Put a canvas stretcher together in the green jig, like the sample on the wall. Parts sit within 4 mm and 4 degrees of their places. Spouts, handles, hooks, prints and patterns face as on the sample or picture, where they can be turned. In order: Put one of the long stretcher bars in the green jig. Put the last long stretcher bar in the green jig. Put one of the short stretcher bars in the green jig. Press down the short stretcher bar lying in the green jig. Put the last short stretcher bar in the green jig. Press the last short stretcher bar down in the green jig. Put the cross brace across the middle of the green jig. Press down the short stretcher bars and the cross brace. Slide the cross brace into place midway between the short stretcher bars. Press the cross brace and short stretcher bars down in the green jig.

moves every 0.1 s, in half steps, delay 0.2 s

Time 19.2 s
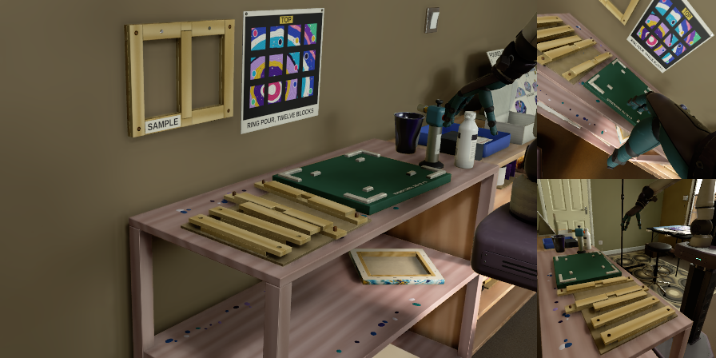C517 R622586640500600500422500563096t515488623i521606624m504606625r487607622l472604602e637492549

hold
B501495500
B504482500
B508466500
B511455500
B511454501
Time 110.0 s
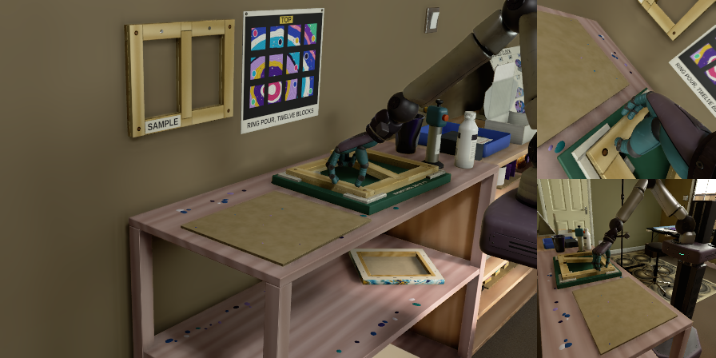C517 R553628659496600502406495533043t514517624i524576625m506576625r490540566l478539560e639517624

hold
hold
R503518499
R499494502
R481482518t502502501
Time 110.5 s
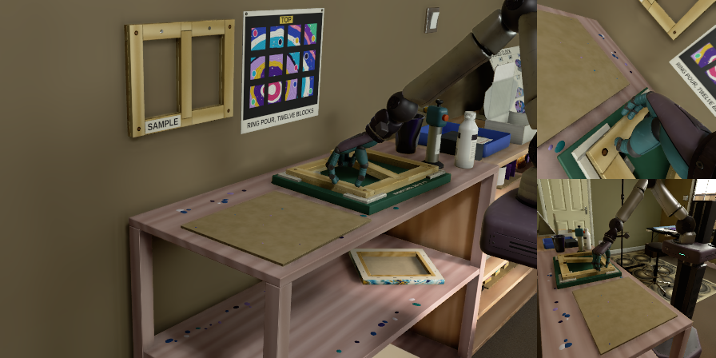C517 R553628659496600502406496533043t515518624i524576625m506576625r490540566l478539560e638517624

R459474539
R436476561t500500499e459522519
R420484576t499499499e438534527
R409494586e424548532
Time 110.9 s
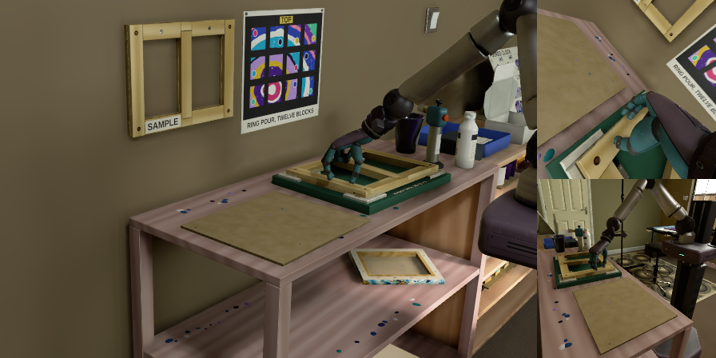C517 R548626664494600502406494533041t516520625i524576625m506576625r490540566l478539560e637518625

R405496591t499499500e420558532
R405498591
R406498587
R418504575
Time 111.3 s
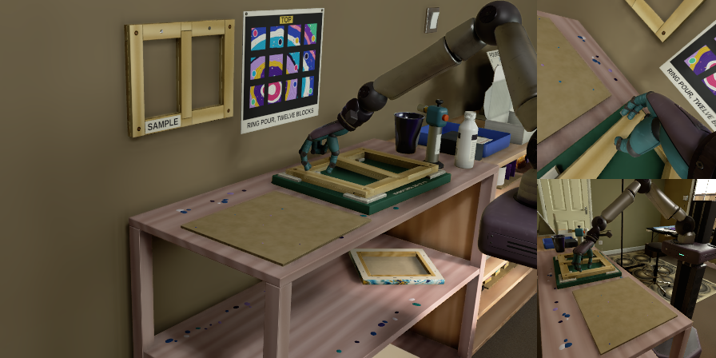C517 R532625679494600502406494533042t515518624i524576625m506576625r490540566l478539560e624527631

R434512560
R461526539
R481538518
R495540506
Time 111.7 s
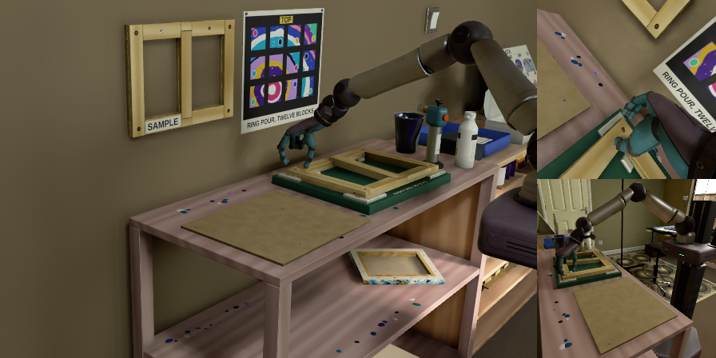C517 R520627690494600502406494533042t515518624i524576625m506576625r490540566l478539560e613538634

R501538498
R501540498
hold
Rt499502500
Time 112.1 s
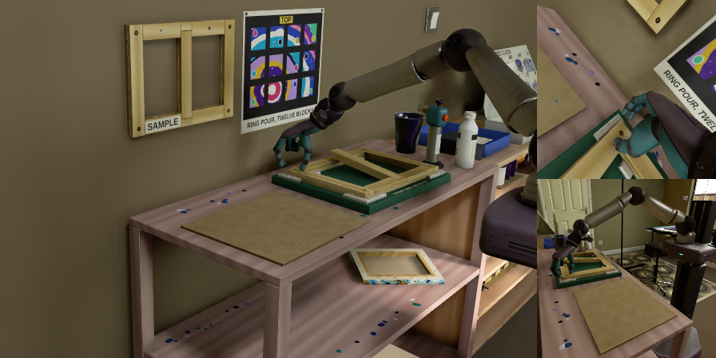C517 R519628691494600502406493533044t516517624i524576625m506576625r490540566l478539560e612541635

Rt498503500
Rt498503501
hold
R502542496t497504501
R502548496
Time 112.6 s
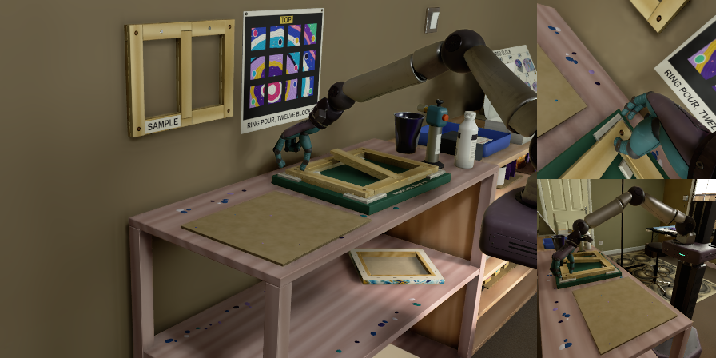C517 R519628691495600502406495534044t516517624i524576625m506576625r490540566l478539560e611541635

R502552496t497504501
hold
Rt497505501
hold
hold
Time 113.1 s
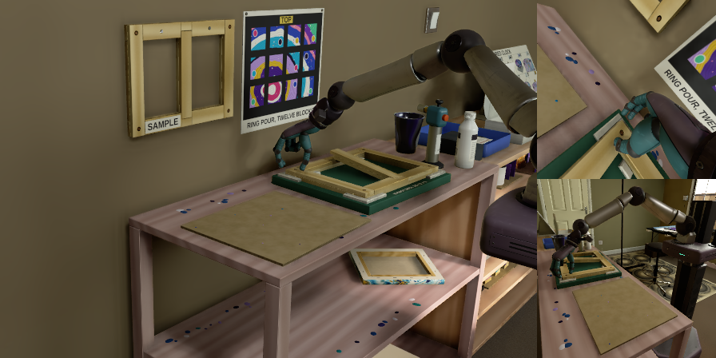C517 R519628691495600502406495534043t516517624i524576625m506576625r490540566l478539560e610541635

R502522496
R506496501502500505500
R519482517501506507500
R538474539503514508500
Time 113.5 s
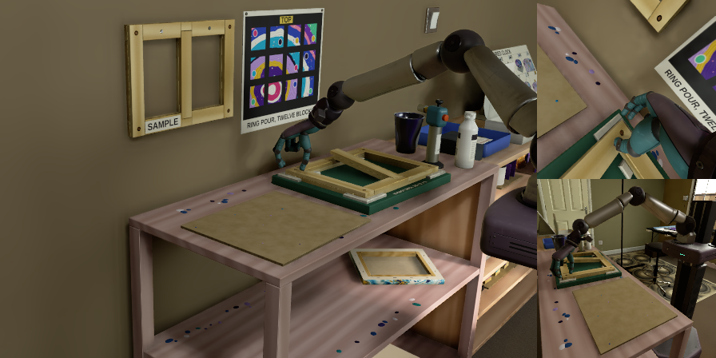C517 R519628691496600501406496534042t515518625i524576625m506576625r490540566l478539560e610541634

R560474562502522505500
R578480576503528503500t501498499
R585492584502532501500t502497499
R587498589502532501500
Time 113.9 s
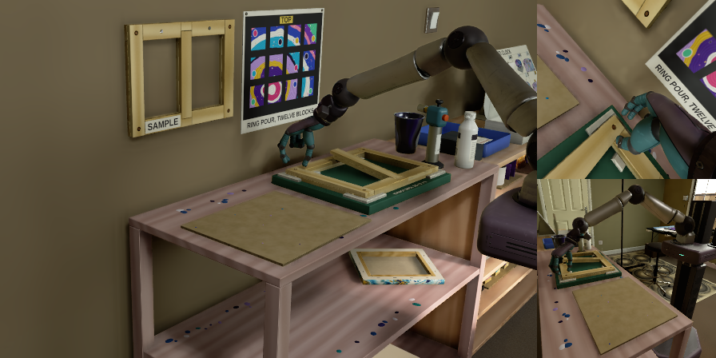C517 R524626696494600502408494539039t513522625i524576625m506576625r490540566l478539560e614538635

R587498589500534500500t501498500
R585500588500532500500
R574506575500528500500
R561514560500522500500
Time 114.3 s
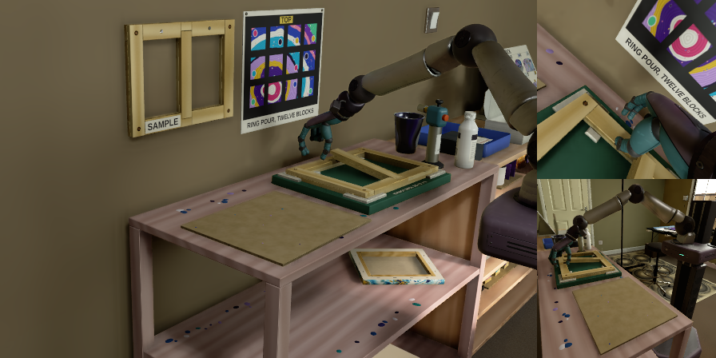C517 R539625713494600504418493557042t515519624i524576625m506576625r490540566l478539560e619538636

R538528537500514500500
R520538518
R508542506
R504538500t498498500
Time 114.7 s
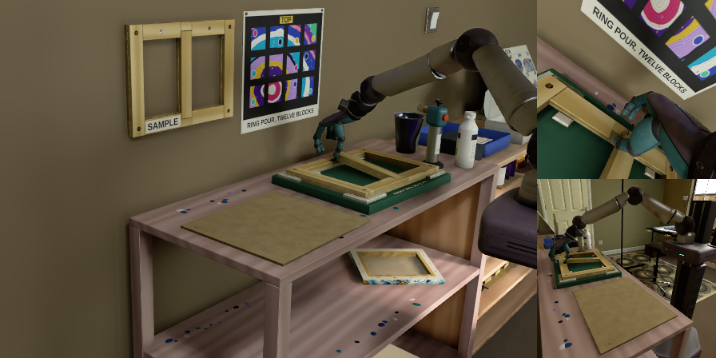C517 R548627722494600504426493566041t516520624i524576625m506576625r490540566l478539560e620541638

R503526499t497497500
hold
hold
Rt496497501
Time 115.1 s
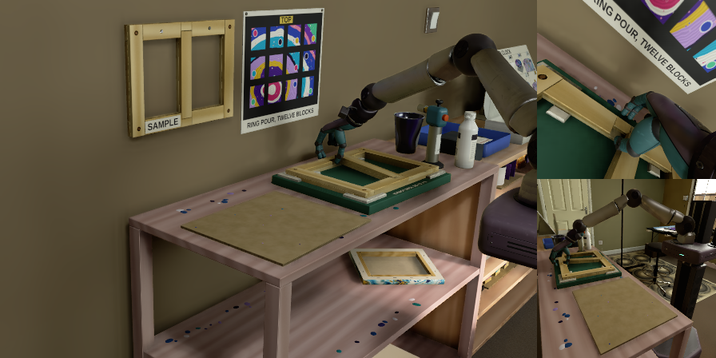C517 R549632723494600504427493567041t517519624i524576625m506576625r490540566l478539560e620544639

hold
Rt496497501
R502508496502500501500t496496500
R502488496t495496500
R500462496
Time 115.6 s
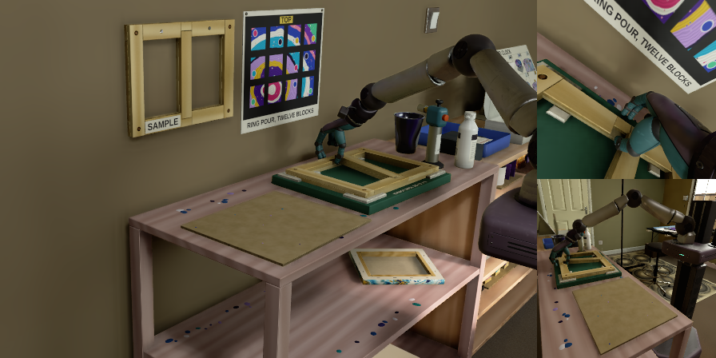C517 R549632723495600504427494568041t516519624i524576625m506576625r490540566l478539560e619544639

R502434496
R502422495501504503500t497495500i500502500m500502500
R506434492499516502500t499496500
R512456488499532502500m500501500
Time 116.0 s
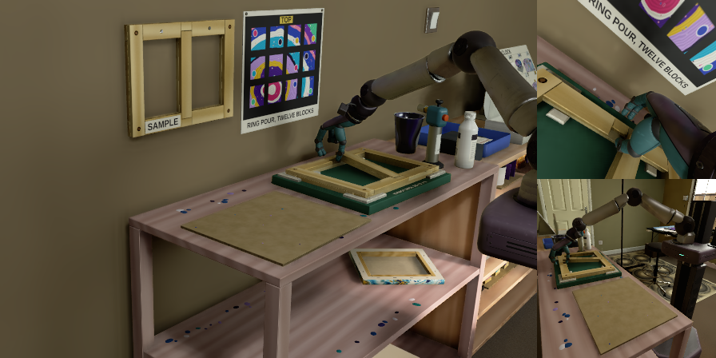C517 R549626723495600505427493568044t513516624i524576625m506576625r490540566l478539560e620539637

R518474484497548501500t502501500
R523482482497560501500t503503500
R526488481497568501500
R528492482499570502500
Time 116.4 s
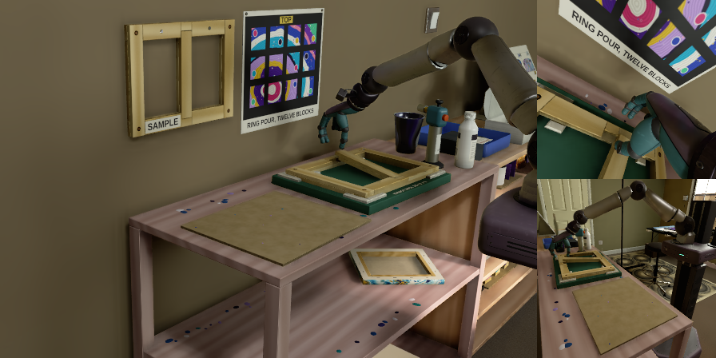C517 R551619721495600504441493580049t513514624i524577625m506577625r490540566l478539560e613530629

R528494482500570500500
R529496484498570499500
R527496484498570499500
R527498484498572499500
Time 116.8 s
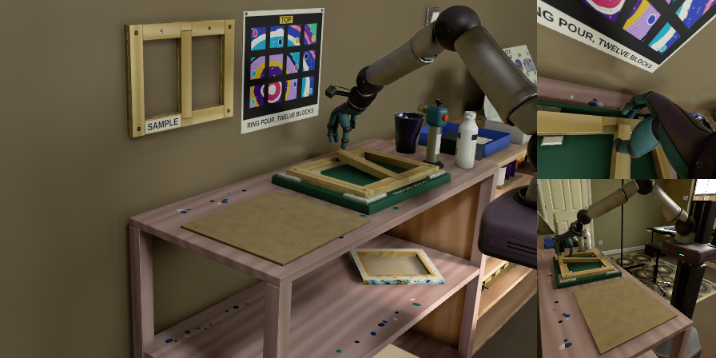C517 R555618718496600505476494597046t515516624i524577625m506577625r490540566l478539560e597527616

R527496484498572499500
R527496484498570499500
R527498484496570498500
R528502482496570500500
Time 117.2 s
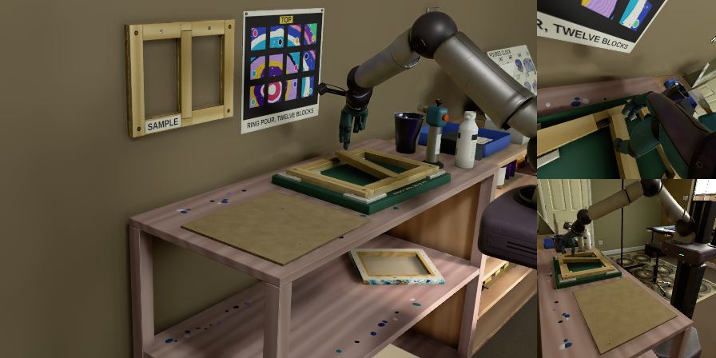C517 R559618716497600504512496599046t515516624i524577625m506577625r490540566l478539560e586531609

R528506482494570499500
R525508483496566500500
R524512486496560498500
R520514489496548498500
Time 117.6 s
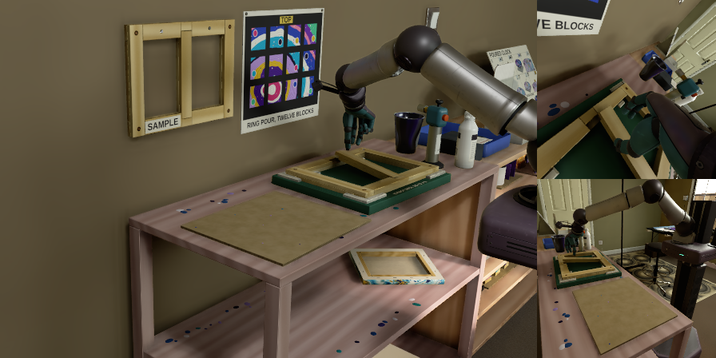C517 R564618713499600502554499584046t515516624i524577625m506577625r490540566l478539560e578540606

R517514492496536498500
R511510494498522499500
R507506494498512499500
R503502497
